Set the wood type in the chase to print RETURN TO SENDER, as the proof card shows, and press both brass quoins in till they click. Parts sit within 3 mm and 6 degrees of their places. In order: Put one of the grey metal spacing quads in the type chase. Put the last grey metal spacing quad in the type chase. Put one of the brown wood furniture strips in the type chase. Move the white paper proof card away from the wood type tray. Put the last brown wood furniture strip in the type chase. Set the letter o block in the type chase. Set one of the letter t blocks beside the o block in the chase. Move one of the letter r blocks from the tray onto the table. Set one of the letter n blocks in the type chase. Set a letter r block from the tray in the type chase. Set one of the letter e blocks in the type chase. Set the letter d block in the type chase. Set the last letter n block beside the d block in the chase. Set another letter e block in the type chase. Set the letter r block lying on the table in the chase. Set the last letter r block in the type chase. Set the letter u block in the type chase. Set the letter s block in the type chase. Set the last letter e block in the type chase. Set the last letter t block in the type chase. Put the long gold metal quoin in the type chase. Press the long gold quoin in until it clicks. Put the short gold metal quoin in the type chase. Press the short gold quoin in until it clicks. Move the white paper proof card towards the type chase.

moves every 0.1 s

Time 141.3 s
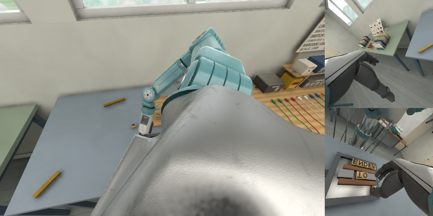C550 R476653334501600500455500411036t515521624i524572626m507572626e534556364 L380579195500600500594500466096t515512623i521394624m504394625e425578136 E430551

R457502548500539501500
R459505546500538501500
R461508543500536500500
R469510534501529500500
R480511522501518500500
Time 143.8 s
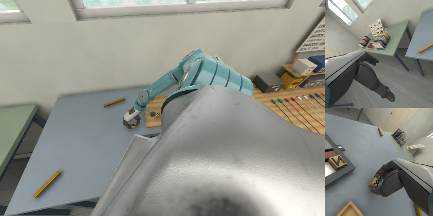C550 R454668357500600500407500464023t515527624i524566625m506565625e526570361 L380579195500600500594500466096t515512623i521394624m504394625e425578136 E430551

R500497500
R500493500
R500486500
R500479500
R510477505500505500500
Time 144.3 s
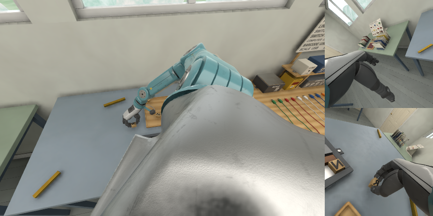C551 R454662357500600500406500465023t515527624i524566626m506565626e528566362 L380579195500600500594500466096t515512623i521394624m504394625e425578136 E430551

R527481513500514500500
R544486520499524500500
R554490524499531500500
R553493521500533500500
R543495513500532500500
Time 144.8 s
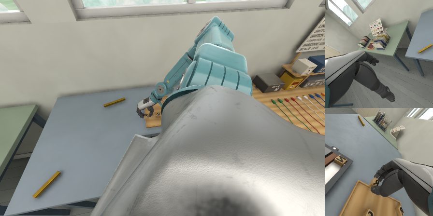C551 R475655367500600500400500507023t515527624i524566626m506565626e538546364 L380579195500600500594500466096t515512623i521394624m504394625e425578136 E430551

R535496507500531500500
R529498500500533500500
R519499486500539500500
R508500470500543500500
R493502454500544499500
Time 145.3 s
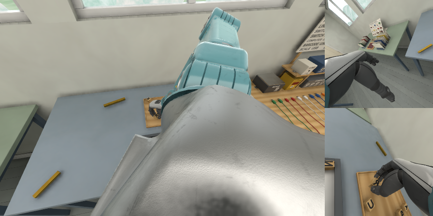C551 R488654362499600500427499568023t515527624i524566626m506565626e539544364 L380579195500600500594500466096t515512623i521394624m504394625e425578136 E430551

R481503444500542499500
R474505441500536499500
R473506448500529499500
R479507463500520500500
R486506478500512500500t500513497i499493498
